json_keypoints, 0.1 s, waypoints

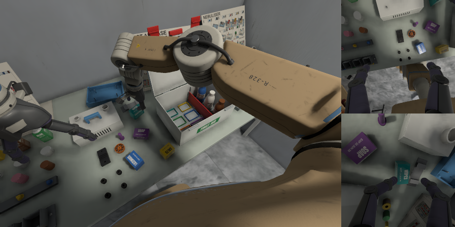R 526 -38 85, 18 9 -98, 88 43 20, 53, tips 0 -9 146, 0 61 147. L 311 172 260, 0 0 -100, 0 -100 0, 126, tips 0 75 146, 0 -74 147. Base. Camera 88 -27 567, 56 -23 -79, -38 -92 0
{"right": {"points": [503.7, -48.6, 202.3, 493.5, -53.9, 77.4, 558.2, -22.6, 92.4], "thumb": [0.0, -9.1, 145.9], "index": [0.0, 61.0, 146.9]}, "left": {"points": [311.6, 171.9, 380.5, 311.4, 98.9, 260.4, 311.3, 245.0, 260.5], "thumb": [0.0, 74.6, 146.0], "index": [0.0, -74.1, 146.5]}, "base": [0.0, 0.0, 0.000]}

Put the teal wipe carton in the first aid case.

{"right": {"points": [503.7, -48.5, 202.4, 493.7, -53.7, 77.5, 558.0, -22.6, 92.3], "thumb": [0.0, -6.6, 145.7], "index": [0.0, 61.5, 146.6]}, "left": {"points": [311.5, 171.9, 380.5, 311.4, 99.0, 260.4, 311.3, 245.1, 260.6]}, "base": [-0.2, 0.6, 0.000]}
